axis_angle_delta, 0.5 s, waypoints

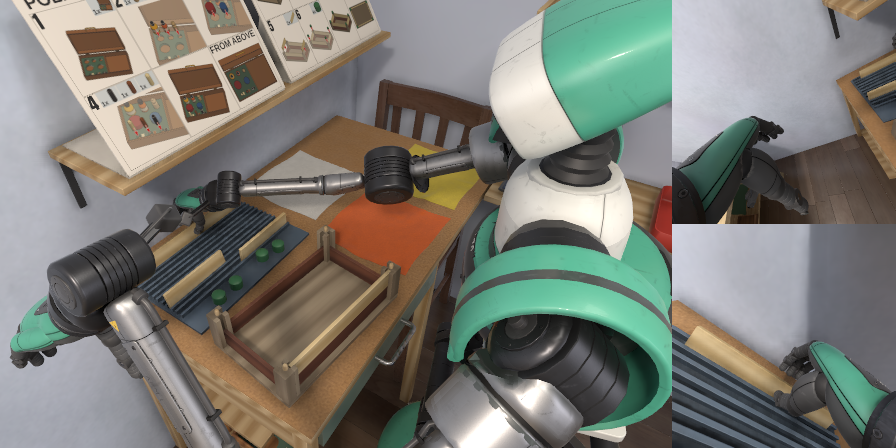R 758 -157 854, 23 -7 -97, 94 -25 24, 31, tips 12 30 124, 21 77 126, 4 76 125, -13 77 121, -27 79 110. L 522 322 1111, 0 0 -100, -100 0 0, 96, tips 15 12 123, 21 -106 124, 4 -106 125, -13 -107 122, -28 -104 102. Base. Camera 146 525 1585, 25 -72 -65, -94 -33 0

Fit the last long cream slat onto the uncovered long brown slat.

right position: 0.0 0.0 -1.4; rotation: 0.52 -0.85 0.05 0.4; thumb: 0.0 0.0 0.0; index: 0.0 0.0 0.0; ring: 0.0 0.0 0.0; little: 0.0 0.0 0.0
left position: 0.0 0.0 0.0
base: 0.0 0.0 0.0
